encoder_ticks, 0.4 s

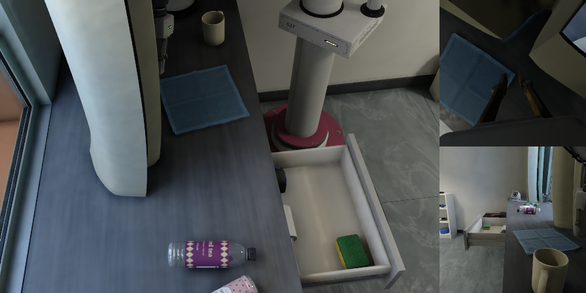R joints 24 47 67 12 53 -42, 681 -238 217, 28 6 -96, 21 -98 0, 29. Camera 1349 604 1179, -45 -39 -80, -62 78 -3
2315,2586,2813,2184,2646,1573,29

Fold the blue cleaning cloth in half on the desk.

2313,2621,2806,2183,2636,1574,29
